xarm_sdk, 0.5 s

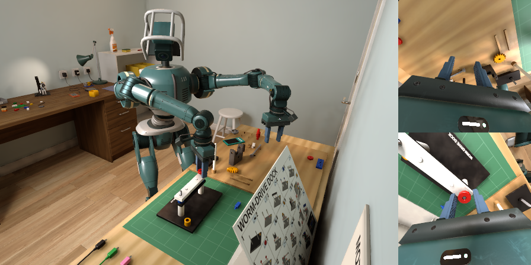R 587 -82 114, 1 0 -100, -100 7 -1, 38. L 582 274 170, -1 1 -100, -25 -97 0, 46. Base. Camera 1255 -468 637, -79 44 -42, 47 88 3
right.set_servo_cartesian([587.5, -81.8, 114.0, -179.6, 0.1, -94.1])
right.set_gripper_position(296)
left.set_servo_cartesian([581.6, 274.4, 170.4, -179.8, 0.6, -14.5])
left.set_gripper_position(353)
base.move(0.0, 0.0, 0.0)

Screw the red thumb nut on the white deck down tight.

right.set_servo_cartesian([587.4, -82.2, 114.1, -179.8, -0.3, -30.9])
left.set_servo_cartesian([581.5, 274.4, 170.3, -179.8, 0.6, -14.5])
base.move(0.0, -0.1, 0.0)
